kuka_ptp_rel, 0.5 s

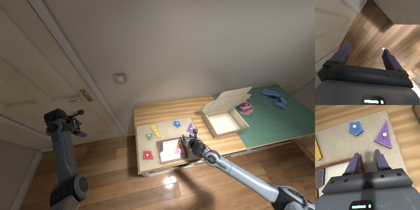R joints 1 48 -41 104 2 -49 -118, 476 -298 88, 65 -6 -76, -10 -100 0, 46. L joints 38 10 18 64 1 -99 96, 622 441 220, 9 -3 -100, -88 -47 -7, 94. Torso joints 634. Camera 232 -14 899, 58 -11 -80, -19 -98 0

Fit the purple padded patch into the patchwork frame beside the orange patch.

R: PTP_REL {A1 5.11, A2 -7.53, A3 -2.25, A4 -5.62, A5 14.04, A6 -14.12, A7 0.96}
L: PTP_REL {A1 0.04, A2 0.01, A3 -0.01, A4 0.06, A5 0.00, A6 -0.09, A7 0.00}
